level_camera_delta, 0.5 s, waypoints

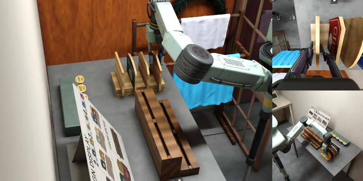R 100 886 1338, 0 100 0, -97 -1 -23, 26. Base. Camera 1006, 1 62 79, 100 -2 0

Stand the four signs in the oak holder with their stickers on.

R500500501500500500474
